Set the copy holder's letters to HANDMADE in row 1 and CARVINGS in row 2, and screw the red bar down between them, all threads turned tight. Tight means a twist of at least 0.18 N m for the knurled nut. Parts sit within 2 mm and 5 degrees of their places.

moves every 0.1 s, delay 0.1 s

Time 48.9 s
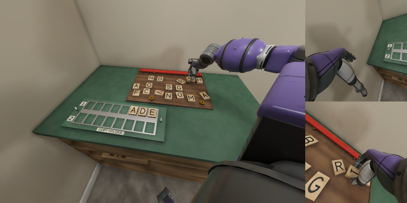C547 R562594395500600500501500600035t515522624i524571626m506572625r490540559e603528310 L385549274500600500565500424096t515512623i521394624m504394625r487393622e398558208 E460547

R460490470500484500500
R459497468501483500500r500501499
R459501468500483500500
R459501468500483500500
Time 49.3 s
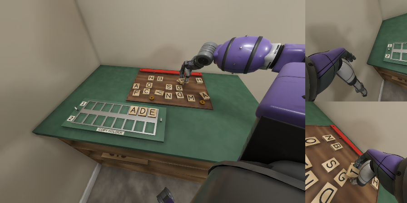C547 R548591384500600502480498598035t515522624i524571626m506572625r490542557e605527307 L385549274500600500565500424096t515512623i521394624m504394625r487393622e398558208 E460547

R458500468500483500500r499501499
R458500468500483500500
R457501467500483500500
R458500468500483501500
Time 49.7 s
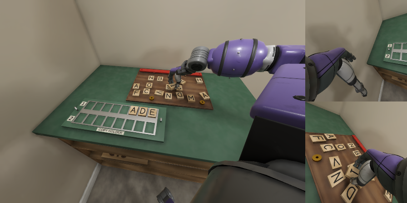C547 R530591370501600502457498590035t515522624i524571626m506572625r489543556e604527308 L385549274500600500565500424096t515512623i521394624m504394625r487393622e398558208 E460547

R458500467500483501500
R460500468500483500500
R458501468500483500500
R458500469500483501500
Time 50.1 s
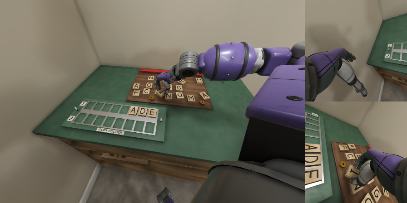C547 R512591356500600503436498576035t515522624i524571626m506572625r489543556e600529313 L385549274500600500565500424096t515512623i521394624m504394625r487393622e398558208 E460547

R459500468501483501500
R458500467501483501500e477507520
R459500468500484500500
R458499469500483500500
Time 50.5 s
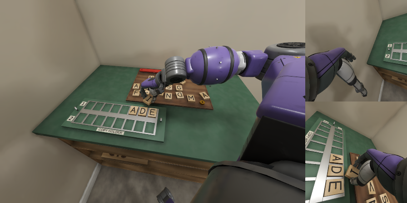C547 R495591342498600504419496558035t515522624i524571626m506572625r489543556e592533320 L385549274500600500565500424096t515512623i521394624m504394625r487393622e398558208 E460547

R458501467500483501500
R458501467500483501500
R460503469500483501500
R460505469500483501500e460510515
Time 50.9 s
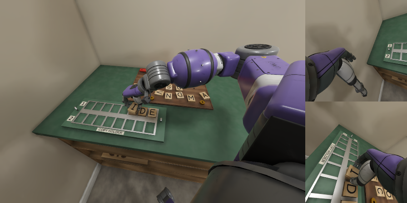C547 R477591328497600504407496536035t515522624i524571626m506572625r489543556e578536329 L385549274500600500565500424096t515512623i521394624m504394625r487393622e398558208 E460547

R463510472501485501500e463508513
R469513477501488501500
R480511484500492500500
R490507491500496500500
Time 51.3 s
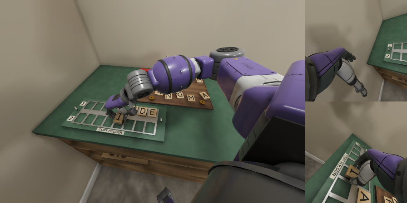C547 R463596317495600504401495516035t515522624i524571626m506572625r489543556e562540334 L385549274500600500565500424096t515512623i521394624m504394625r487393622e398558208 E460547

R496503497
hold
hold
hold
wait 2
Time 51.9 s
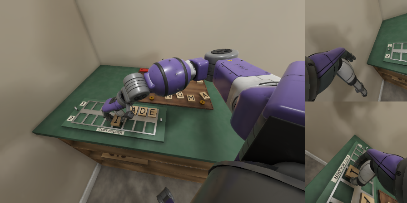C547 R461597316495600504401495515035t515522624i524571626m506572625r489543556e558542335 L385549274500600500565500424096t515512623i521394624m504394625r487393622e398558208 E460547

hold
R502503499500501501500
R503506499500502502500
R502507499500502501500
R500507499
R500506500
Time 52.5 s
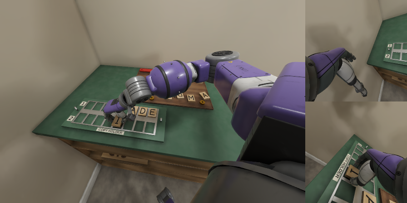C547 R462599315494600504402493517035t515522624i524571626m506572625r489543556e560543334 L385549274500600500565500424096t515512623i521394624m504394625r487393622e398558208 E460547

R500503500
R500501500
hold
R501500498
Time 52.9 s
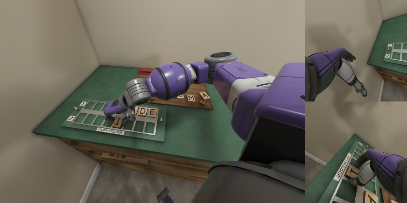C547 R462600315494600504402493517035t515522624i524571626m506572625r489543556e559544334 L385549274500600500565500424096t515512623i521394624m504394625r487393622e398558208 E460547

R502500497
R501501498499500499500
R500502500498500498500
R499502501497500497500
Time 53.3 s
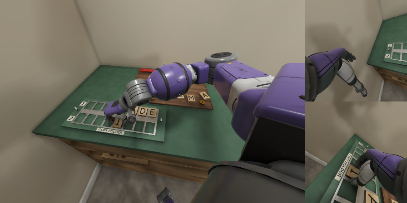C547 R462601315494600504402494517035t515522624i524571626m506572625r489543556e560544334 L385549274500600500565500424096t515512623i521394624m504394625r487393622e398558208 E460547

R499502501497500497500
R499502501
R499501500500500499500
R500500500500500499500
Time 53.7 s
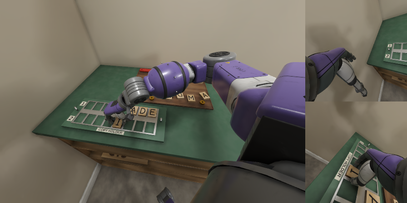C547 R462601315498600500401498517035t515522624i524571626m506572625r489543556e558544334 L385549274500600500565500424096t515512623i521394624m504394625r487393622e398558208 E460547

hold
hold
Rt501515497i499491498m500492498
R500499500t500505499i500497499m500497499
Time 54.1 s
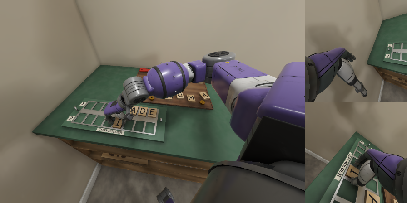C547 R462601315499600500401499517035t515522624i524571626m506572625r489543556e558544335 L385549274500600500565500424096t515512623i521394624m504394625r487393622e398558208 E460547

Rt500499500i500501500m500501500
R500498500t500499500i500501500
R501495501t500499500i500502500m500502500
R502490502500501500500t500498500i500502500m500502500
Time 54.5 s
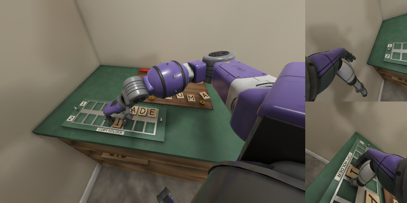C547 R462601315499600500401499517039t515520624i524573626m507574625r489543556e558544335 L385549274500600500565500424096t515512623i521394624m504394625r487393622e398558208 E460547

R508482506500506500500t500495500i500506500m500505500r500499502
R517476512500512500500t500490500i500510500m500510500r500499505
R528481520500519500500t500490500i500510500m500509500r501499505
R535488526500524500500m500506500r501499506
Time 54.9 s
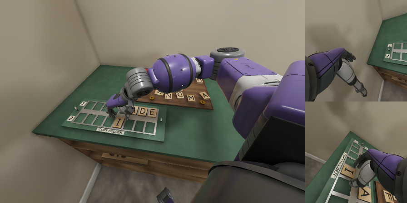C547 R467593319499600500404499529053t515513625i524581626m507581625r489542559e562541334 L385549274500600500565500424096t515512623i521394624m504394625r487393622e398558208 E460547

R539495529500527499500r500499505e532491489
R540499530500528499500r500499504e531490488
R540500530500528500500
R541500530500528500500
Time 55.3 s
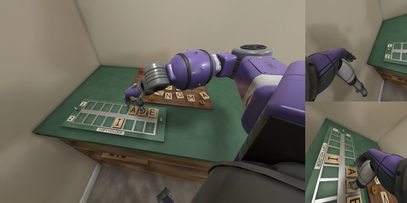C547 R483591331499600501423499564062t515508624i524585626m507585625r490540565e576537330 L384549274500600500565500424096t515512623i521394624m504394625r487393622e398558208 E460547

R541500530500528499500
R541501530500529499500
R541500531500529499500
R541501530500528499500
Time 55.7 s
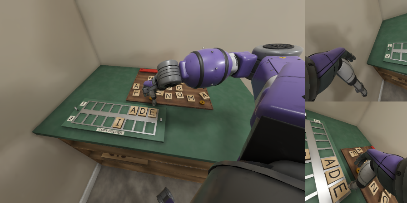C547 R503591346499600500461499592062t515508624i524585626m507585625r490540566e589534323 L384549274500600500565500424096t515512623i521394624m504394625r487393622e398558208 E460547

R540504529500528500500
R541507530500528500500
R537512527500525499500
R531515523500521499500
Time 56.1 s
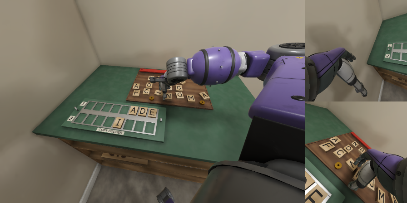C547 R518593357499600500496500600062t515508624i524585626m507585625r490540566e593533320 L384549274500600500565500424096t515512623i521394624m504394625r487393622e398558208 E460547

R519513514500514500500
R510508508500508500500
R504503503
hold
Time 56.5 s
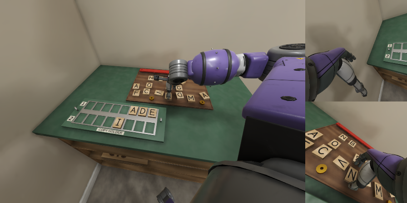C547 R525598363499600500514500599062t515508624i524585626m507585625r490540566e594533319 L384549274500600500565500424096t515512623i521394624m504394625r487393622e398558208 E460547

hold
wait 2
R499502500
R500505500500501500500
R500511501500502500500
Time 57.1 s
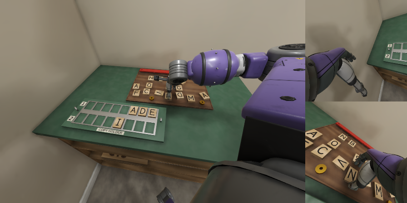C547 R525599363500600500514500599062t515508624i524585626m507585625r490540566e594533319 L384549274500600500565500424096t515512623i521394624m504394625r487393622e398558208 E460547

R500514502500502500500
R500512501
R501508500500501500500
hold
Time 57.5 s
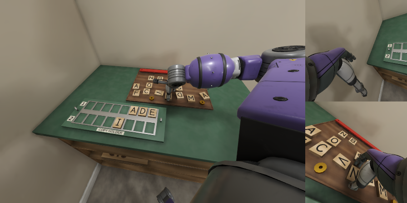C547 R525603363500600500516500599062t515508624i524585626m507585625r490540566e592534320 L384549274500600500565500424096t515512623i521394624m504394625r487393622e398558208 E460547

R500501500
hold
hold
R500500500500499500500t500503500i500497500m500497500
R500500500500498500500t500505500i500495500m500495500
